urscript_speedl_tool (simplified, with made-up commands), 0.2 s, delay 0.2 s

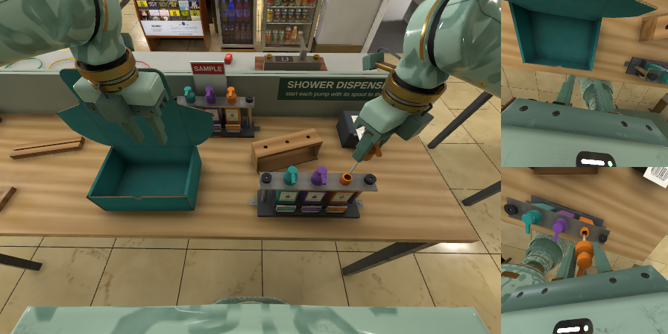R 226 313 258, 1 100 0, 86 -1 50, 31. L -192 293 275, 0 100 0, 100 0 -9, 36. Base. Head 0 55. Camera 1353, 0 82 57, 100 0 0

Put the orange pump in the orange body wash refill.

right: speedl(in_tool([-0.006, 0.005, 0.087, 0.02, 0.01, 0.00]), a=5)
right: rq_move(206)
left: speedl(in_tool([0.000, 0.000, 0.000, 0.00, 0.00, 0.00]), a=5)
left: rq_move(172)
set_base([0.000, 0.000, 0.00])
set_head([0.00, 0.00])
